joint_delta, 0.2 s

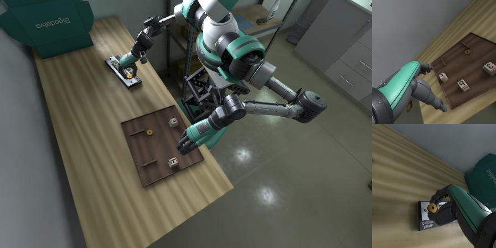R joints 64 33 -55 120 27 -105 71, 511 -89 76, 0 1 -100, 97 -22 0, 20, tips 14 29 124, 24 64 125, 6 64 125, -10 43 56, -22 42 51. L joints 108 118 -79 133 89 -67 17, 383 416 175, 0 -1 -100, -100 1 0, 96, tips 15 12 123, 21 -106 124, 4 -106 125, -13 -107 122, -28 -104 102. Torso joints 169. Base. Camera 573 638 786, -27 -42 -86, -91 40 9

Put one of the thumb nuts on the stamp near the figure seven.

R490501492496488513504485t501517494i499491497m500493497r500500500l501499501 B500500500
